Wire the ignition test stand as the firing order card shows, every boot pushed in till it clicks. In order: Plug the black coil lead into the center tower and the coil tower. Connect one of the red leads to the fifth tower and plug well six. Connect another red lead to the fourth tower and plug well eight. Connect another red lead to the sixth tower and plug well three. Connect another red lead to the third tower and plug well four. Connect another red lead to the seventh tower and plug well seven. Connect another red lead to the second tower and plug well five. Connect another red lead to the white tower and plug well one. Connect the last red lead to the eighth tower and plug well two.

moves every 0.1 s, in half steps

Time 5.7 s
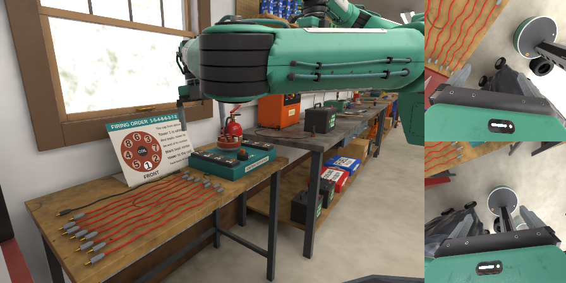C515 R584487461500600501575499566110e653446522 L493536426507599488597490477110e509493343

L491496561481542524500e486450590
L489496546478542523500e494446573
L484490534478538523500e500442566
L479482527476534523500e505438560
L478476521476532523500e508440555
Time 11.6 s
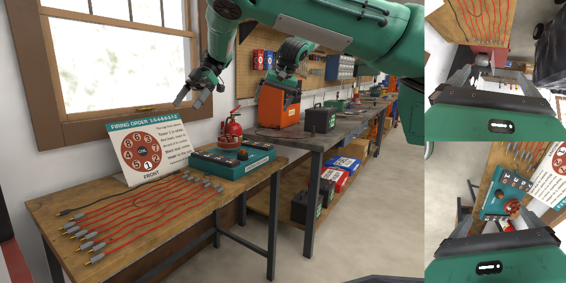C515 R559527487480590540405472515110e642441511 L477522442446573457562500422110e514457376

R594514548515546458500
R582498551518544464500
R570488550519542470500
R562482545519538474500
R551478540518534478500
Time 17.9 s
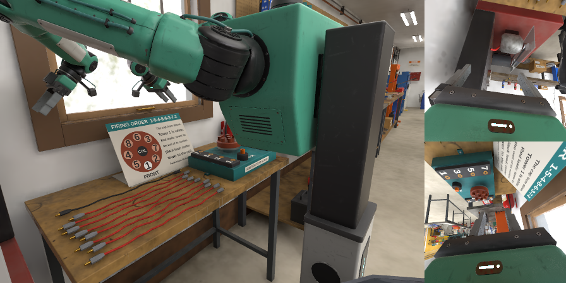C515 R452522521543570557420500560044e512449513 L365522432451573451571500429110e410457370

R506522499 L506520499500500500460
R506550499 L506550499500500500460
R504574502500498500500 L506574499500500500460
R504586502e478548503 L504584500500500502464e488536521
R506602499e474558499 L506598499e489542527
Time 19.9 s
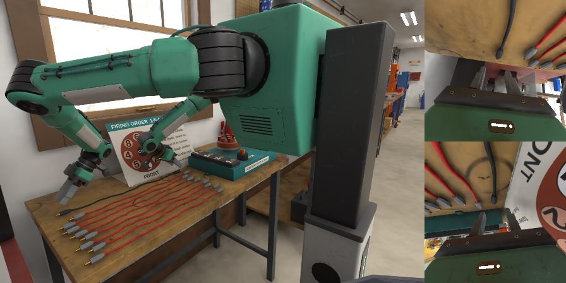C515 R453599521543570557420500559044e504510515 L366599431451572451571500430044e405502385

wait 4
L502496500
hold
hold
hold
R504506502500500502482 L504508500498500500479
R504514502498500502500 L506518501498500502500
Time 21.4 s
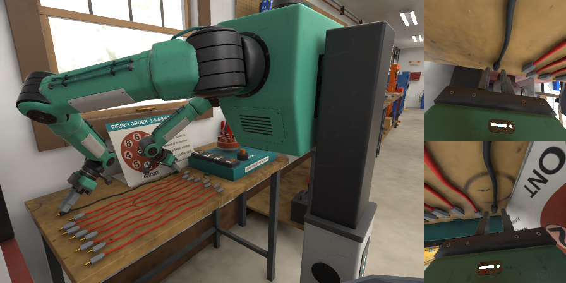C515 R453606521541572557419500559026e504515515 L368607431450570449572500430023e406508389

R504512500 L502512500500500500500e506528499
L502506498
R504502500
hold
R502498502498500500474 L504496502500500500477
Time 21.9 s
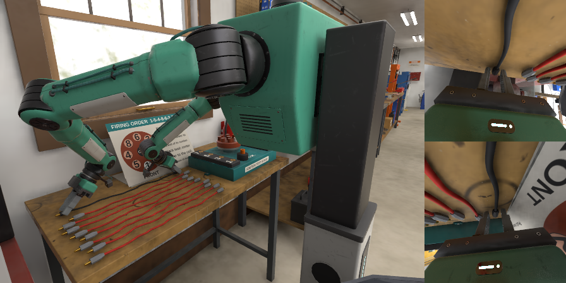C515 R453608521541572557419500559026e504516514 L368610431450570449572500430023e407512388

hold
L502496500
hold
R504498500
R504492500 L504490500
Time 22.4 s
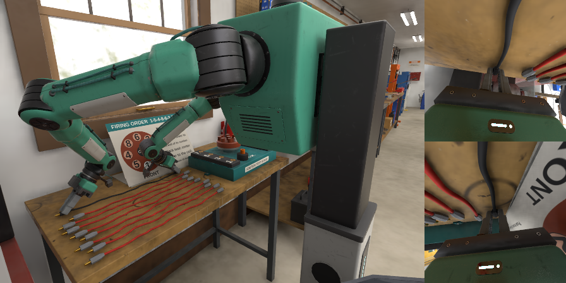C515 R453608521541572556419500559014e504516514 L368609431451570449572500430014e407511388

R504484500 L504482500
R504478500 L502476500
R504476500 L502476500
R502482502 L502484500
L504492500
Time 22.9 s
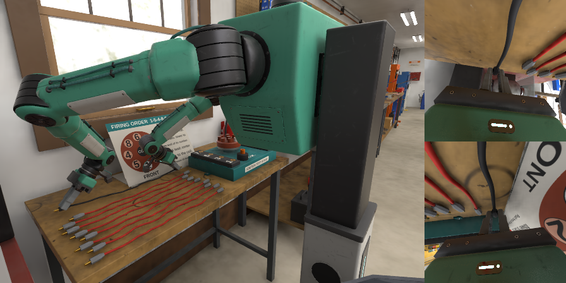C515 R453603522541572556419500559014e505513516 L368605431451570449572500430014e406509386

hold
hold
R502476496 L504474502
R500452496 L509450505
R502434498498502504500e502452518 L517436510502500500500
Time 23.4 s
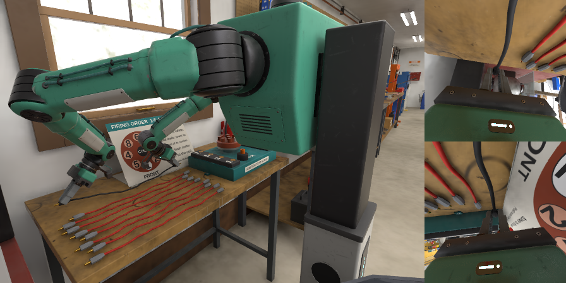C515 R452599521540572556419500558014e505510517 L368600432450570449572500430014e405506385

R510430501495504507500 L530434517506498495500
R517426506489504511500 L550434529513496490500e495464491
R525428511484504516500 L567438537517496488500e497466488
R537436520478506521500 L586450547522496483500e497478490
R543446523475508525500 L601462555528494479500e499488492
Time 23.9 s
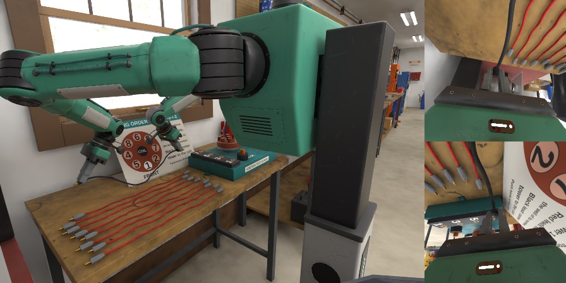C515 R457580523532583546421496561014e515493533 L382584440458581458573503432014e404497381

R549452527473508529500 L612470560531494476500e499496492
R549450527471508531500 L614470563535494476500
R553456526469508530500 L616474561533494476500
R549450527471508529500 L616470563533494476500
R551452526473508529500 L618474565533494474500e501510510
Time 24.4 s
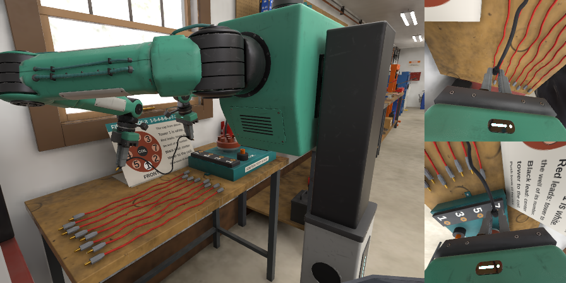C515 R471566531506598519428491569015e546485554 L415576458481597486578506438014e404497379

R552454528473506529500 L616476565533494476500e502508516
R552458528473506527500 L616476565532494478500
R552460528475506525500 L618480563530494478500
R552462528475506525500 L618484563528496479500
R550462529477506525500e618510507 L616486563528496479500e509524541
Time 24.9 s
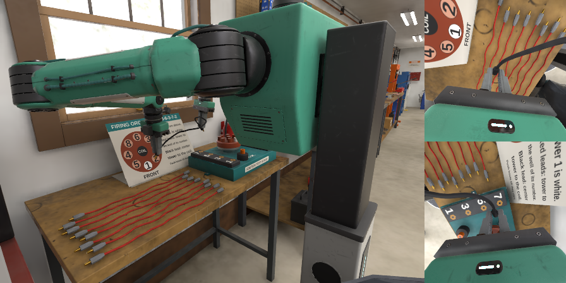C515 R485555539481598496434491575015e581486563 L446570476501599513583506444014e405501385

R552464528477506525500e611510499 L618488561526496481500
R552464528478506523500 L616488561526496483500
R552464528478506523500 L616490561524496483500
R550464529478506521500 L616490561524496483500
R550464529480504520500 L616488559524496483500
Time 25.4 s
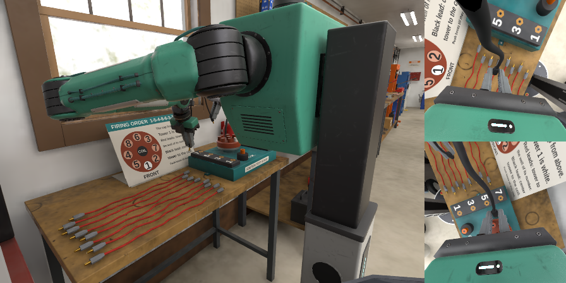C515 R497546546462590480440493579015e611489560 L475568491514593533586505449014e410510401

R550464529480504520500 L613488557522496483500
R551464526480504520500 L613486557522496483500e538536570
R552466528482506520500 L613486557522496485500
R550480529484504518500 L611486556520496486500
R547500527485504514500 L607488554521496488500
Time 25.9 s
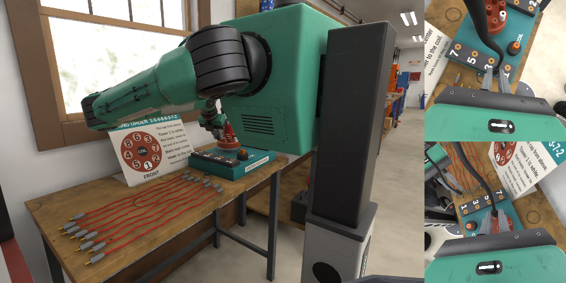C515 R513539556444576466444496583015e632493552 L509564509526581552588502453014e421521420

R543526523489502511500 L599492553519498488500
R539548520493502509500 L590496548517498488500
R528566513494502505500 L575508542513498492500
R517576506 L559518538511498495500e548532535
R506570499500500500500 L542526531507498495500
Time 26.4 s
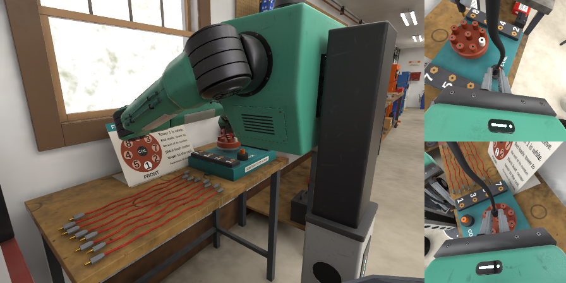C515 R520555561440571463446498584015e639496549 L530566522531572562589500455014e436532433

R497558492 L527530523
R493540489 L516528514
R491526489 L509522509
R493514493 L504514504
L502506500502500500500
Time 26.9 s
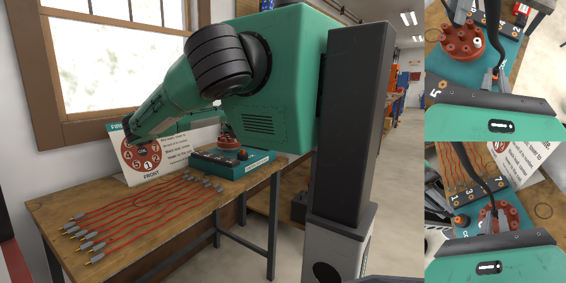C515 R518564560440571463446497584015e636498550 L533573526532571563589500455014e442536435

R500500496
L500498498
R500498496 L500498498
hold
hold
hold
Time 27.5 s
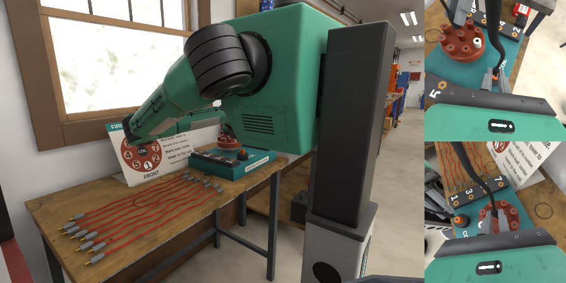C515 R518564560440571463446497584015e636498550 L533573526532571563589500455014e442537435

Re494492505 L500498496
R497496494 L499500494
R495496494 L497500494
R497498494
hold
hold
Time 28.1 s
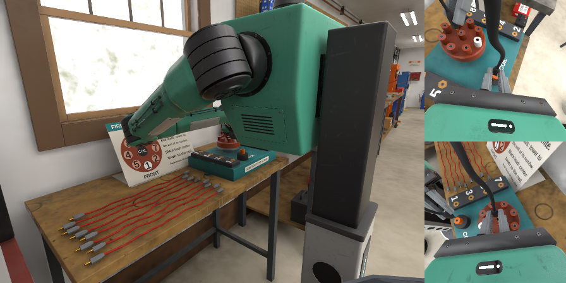C515 R518564559440571463446497584015e635497551 L533573525532571563589500455014e441537435

R504498502 L510504497
R509498507 L516508496
R507498505 L511508495
R502498500 L504506496
L500504496
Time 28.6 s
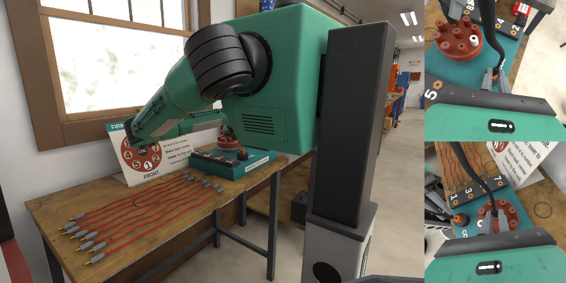C515 R519564561440571463446497584015e636497550 L535575525532571563589500455014e443539435

hold
R500498496
L502498498
hold
hold
hold
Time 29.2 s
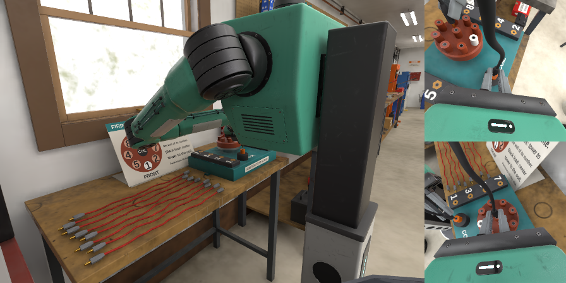C515 R519564560440571463446497584015e636497550 L535576525532571563589500455014e443539435

R502504498 L502506498
R502510498 L502512500
R502512498 L502512500
R502512498 L500512498
R500514496 L500516496
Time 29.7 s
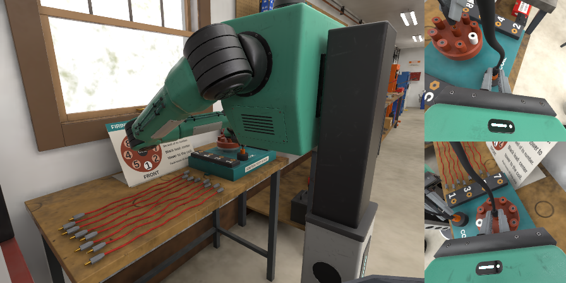C515 R519567561440571463446497584015e635498551 L535578526532570564589500455014e444541435

R500518496 L500526496
R500526496 L500538496
R500532498 L500548498e508510501
R502528498 L500550498e507504505
R500520498 L500546500
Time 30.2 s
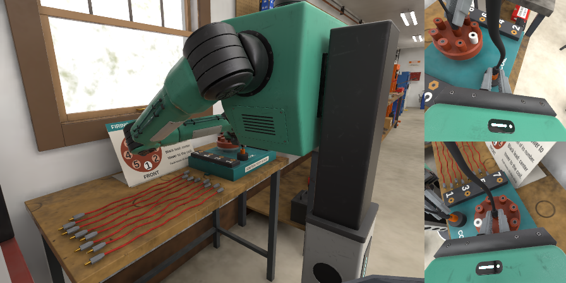C515 R519570561438570464446496584015e634499551 L535579525533567567589501455015e444543433

R500506498 L502532500
R500496498 L502520502
L502518502
R502498498 L502522502
R502500498
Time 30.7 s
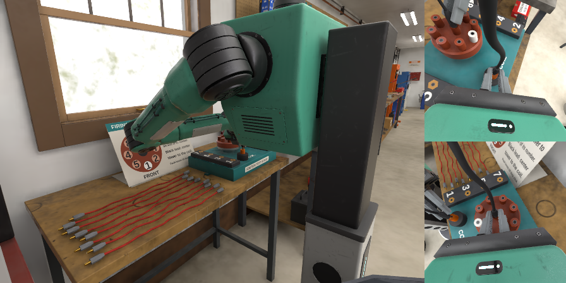C515 R519570561439571463446497584015e634499551 L535579525532569565589500455014e444542434

hold
hold
R500500498500500500510 L502512500
R500500498500500500508 L502502500
L502494500
L502488500
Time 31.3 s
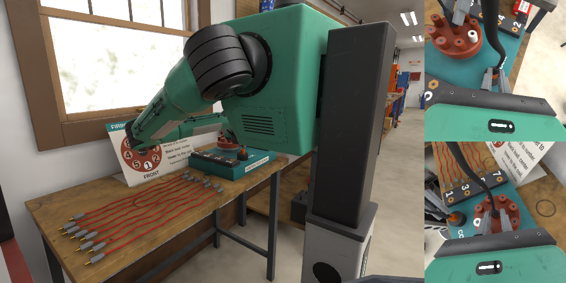C515 R519571561439570463446497584023e634499551 L535579525532571563589500455014e444541435

L502486498
L500486496
hold
hold
hold
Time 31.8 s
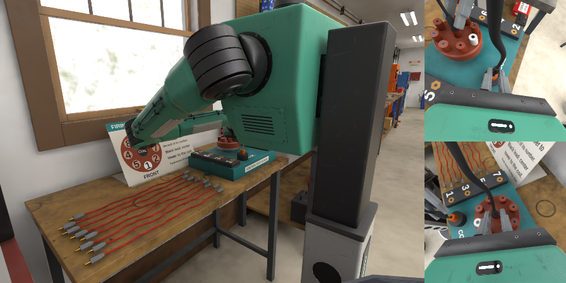C515 R519570561439571463446497584023e634499551 L535577526532571563589500455014e443540435

hold
hold
L499498494496500500500
L499498494492500503500
L497498494490500503500
R502498498 L497498494492500503500
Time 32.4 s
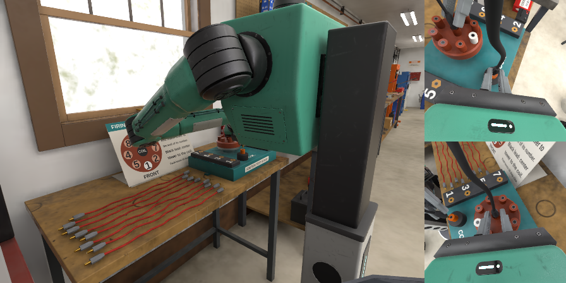C515 R519570561439571463446497584023e634499551 L535577525531574560589499455014e444538437

L498498496494500503500
L500498496
hold
hold
hold
L502504496
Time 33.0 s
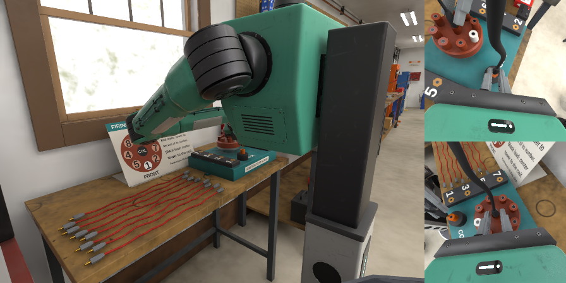C515 R519570561439571463446497584023e634499551 L534577525530576558589499455014e444536438

L502510496
L502512498
L500512498
L500516496
L500520496
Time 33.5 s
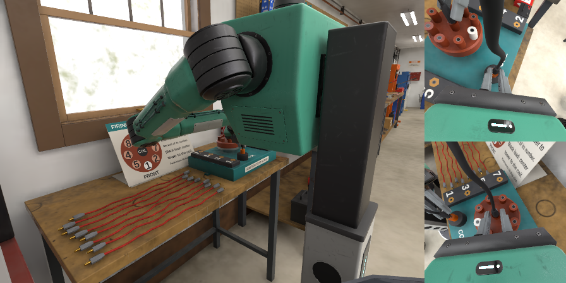C515 R519570561439571463446497584023e634499551 L535580525530576558589499455014e444538437

L502528496
L502530496e504506500
L502528496e504502502
L500518496e504500504
L500508496
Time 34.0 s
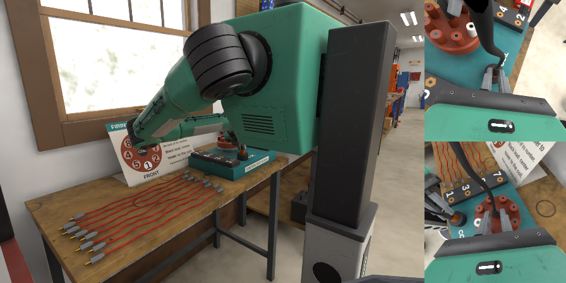C515 R519570561439571463446497584023e634498551 L535583525530574559590499455014e445540436

L502498496
hold
L502500496
hold
hold
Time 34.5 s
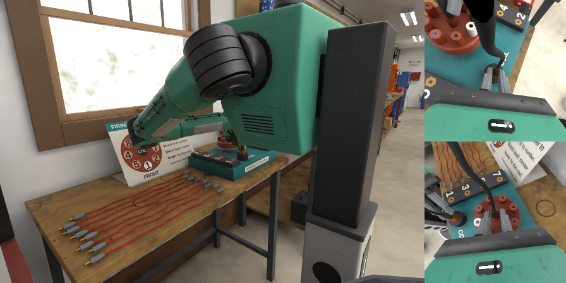C515 R519570561439571463446497584023e634499551 L535583525530576558590499455014e445539437

hold
L502500496500500500510
L502500496500500500509
hold
hold
L498496496
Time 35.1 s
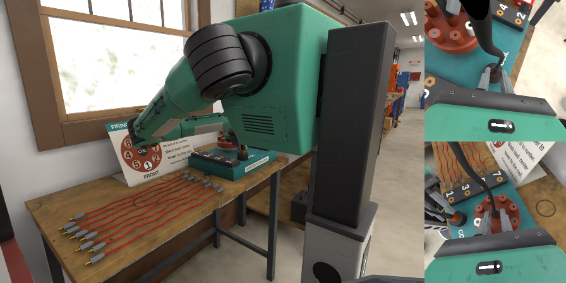C515 R519570561439571463446497584023e634498551 L535583525530576558590499456023e445539436

R506488501 L495488491
R515478504 L492480485
R521466510504500498500 L487472475498502502500
R526458513505498493500 L478466466494502503500
R530450517510498485500 L465466460493502505500
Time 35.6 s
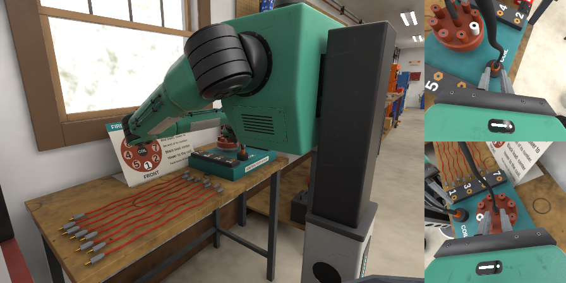C515 R523564563441573465445497584023e638497549 L532578520529577556589499455023e440536435

R532444518518496478500 L455470457489502507500
R530440519525494471500 L444480452483502510500
R528438517528494467511 L436488449480504514511e458446485
R524436513532494462500 L430494450480504516500e460446482
R519436512534494460500 L426496450478504517500e463452478
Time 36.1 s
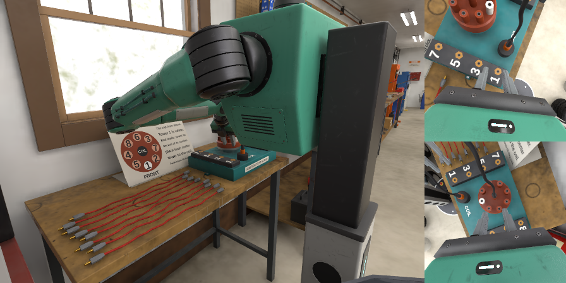C515 R531548568465592481441494580034e639493549 L516573508522587544588502452034e429524429

R507432505532494460500 L423498446476504515500e465456474
R493430493530494462500 L421498445474506517500e465452474
R475430479526494467500e427464533 L417498441474506519500
R458432467525494471500e409456535 L413498440472504519500
R440442451523494473500 L406498434472504519500
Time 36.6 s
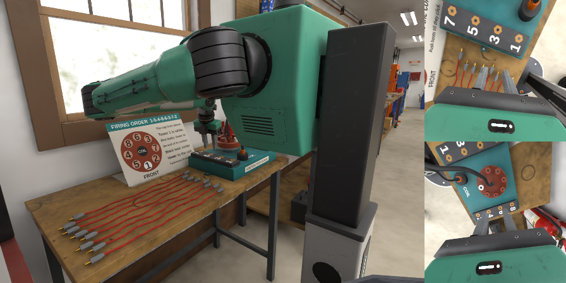C515 R528531566496600506435493575034e622485556 L494573494509597521585504448034e419512421

R427458440521496475500 L397498431472506519500
R420482437519496476500 L393500428470506520500
R420504437518496478500 L391500428470506520500
R427530440518496478500e364480506 L387504426472504519500e474464451
R433548445518496480500e366472493 L387506426472504519500
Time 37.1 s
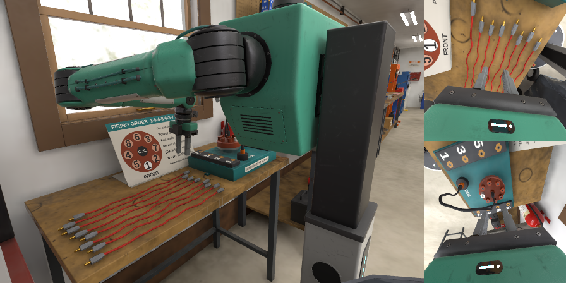C515 R507529550518595524431495572034e587477562 L465573475492600496581504442034e411502408

R438560447516496482500e371466483 L385506425474506519500
R442568450516498484500e372476474 L387510424474506519500
R442574452514498484500e374504472 L387514426474504519500
R442576454512496484500e380526470 L387518428476504517500
R444578454512496484500 L387520428478504517500
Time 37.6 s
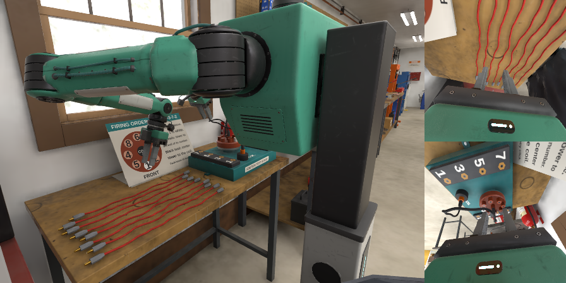C515 R491548538533587537428497570034e553474555 L434577456475593474578503437034e406496393

R444578454513498486500 L389522428480504516500
R444580454513498488500 L391524430480504516500
R446582454511496489500e442538470 L392524432480504514500e494498464
R449586456511496487500 L392526434481504514500e496498466
R447588458513498486500e439540457 L396528435483504514500e497502470
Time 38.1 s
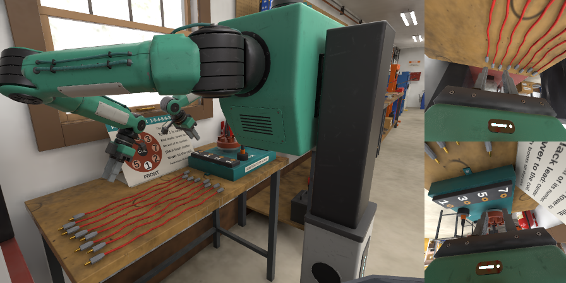C515 R475570526543577547427499568034e525489542 L404584437462583458575501434034e404496380

R453590461511498489500e421576429 L407534440485504512500e500508480
R460586468509498491500e436578431 L420538451487502512500
R473580475505498493500 L440540465489502509500
R482566484504498498500 L461540476493502507500
R493548491 L482534486
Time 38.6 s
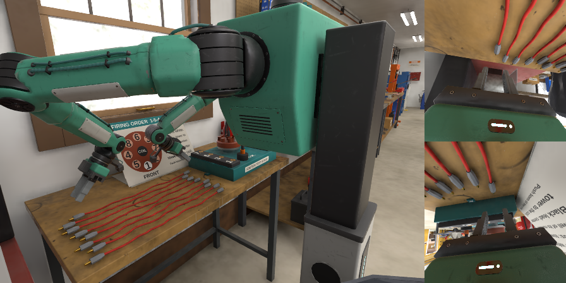C515 R465593518548570553426501567034e510507525 L384595425455574450574499432034e404499377

R500530496502500500500 L493524495
R502518500500500500500 L500514498
R502510500 L502506500
L502502502
hold
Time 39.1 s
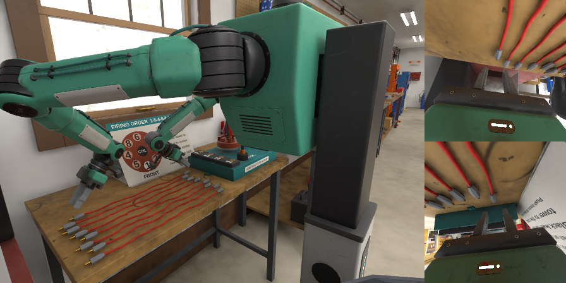C515 R464598518548570553426501567034e509511523 L383599424455574450574500432034e404502377

hold
L504498500
hold
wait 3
R504500502 L504498502
R506500503 L506496503
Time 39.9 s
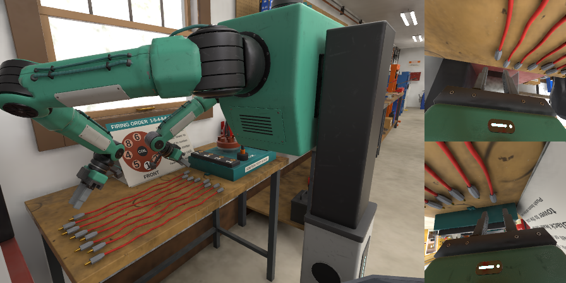C515 R464598518548570553426500567034e509511523 L383599424454574450574500432034e404502377

hold
hold
L502498500
hold
R502500500500500500489 L502502500498500500489
R502508502500500502500 L504510502496500502500
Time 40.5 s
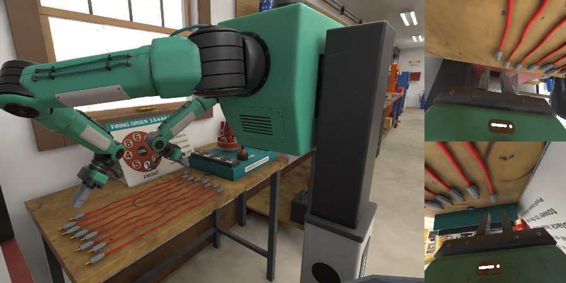C515 R464599518548570553426500567023e509511523 L383600425454573450574499432023e404502378

R504518502498500502500 L506518501496498504500
R504526502496500502500 L506526501496498504500
R502528500 L504528500496498504500
R502526500498500502500 L504526500
R504520500 L502520500
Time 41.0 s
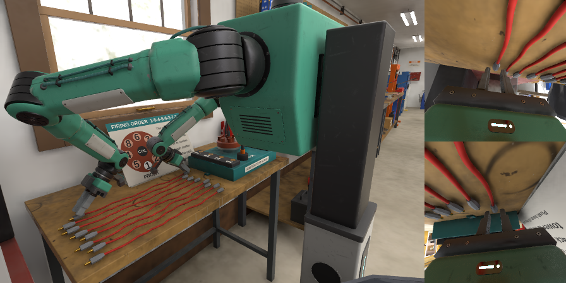C515 R464606519547572552426500567023e510515523 L384607425453571447575500433023e405508382

R504514500500500502500 L504516500
R502510500e495506491 L504510500
R502506500e493502491 L502504502
hold
hold
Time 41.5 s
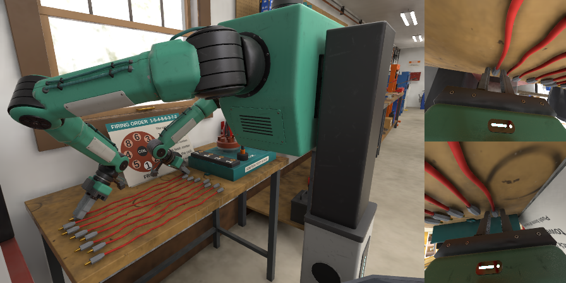C515 R464608518547572552426500567023e509516521 L384610425453571447575500433023e406510383

R504496502500500500477 L504496500498500500477
hold
hold
hold
L502496500
R502494500 L502492500
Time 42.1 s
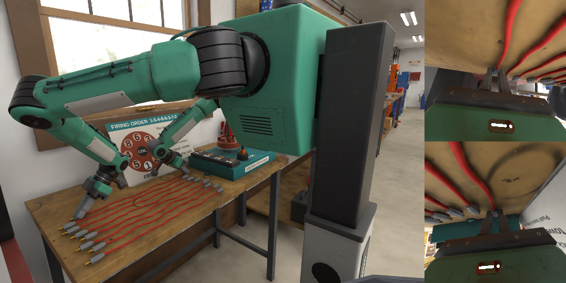C515 R465608519547572552426500567014e509516522 L384609425453570447575499433014e406510384

R502486500 L502484500
R502478500 L502478500
R504476500 L502474500e498484500
R504482500 L504480500
hold
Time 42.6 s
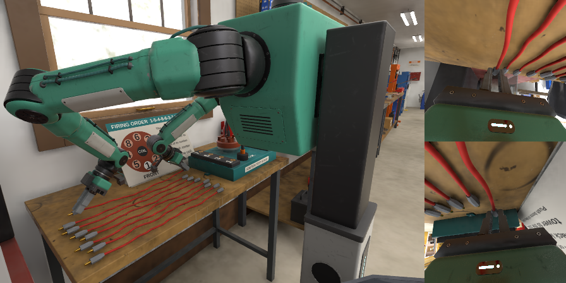C515 R465603518547572552426500567014e510513523 L384605425453570447574500433014e405506383

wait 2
L502498500
R504496500 L502494500
R502478498 L504476502
R500456496 L507456505
R502436498498502504500 L514440513504500500500
